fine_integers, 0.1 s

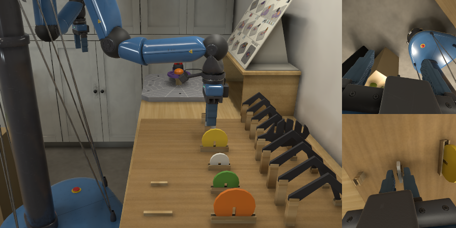R 336 -568 63, 0 0 -100, -53 -85 0, 20. L 270 420 126, 0 1 -100, 0 -100 -1, 94. Base. Camera -278 -1286 470, 50 77 -38, 84 -54 1
33569,-56814,6312,30167,-8727,-37,1994,27023,41994,12622,-31354,20,-40,9400,0,0,0

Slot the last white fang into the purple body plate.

33564,-56803,5918,30163,-8725,-28,1994,27036,42020,12606,-31354,20,-40,9400,9,13,1
